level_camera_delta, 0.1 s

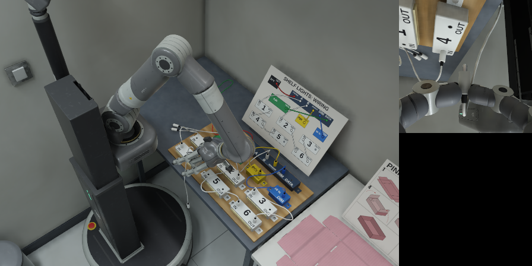R -22 1220 923, -58 68 45, -61 2 -79, 6, tips 0 -17 159, 30 93 177, 0 13 161, -30 92 177. Base. Camera 2187, 0 76 64, 100 0 0

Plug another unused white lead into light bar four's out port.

R499517522503504507494t500510493i500502499m500484490r500502499 B500500500
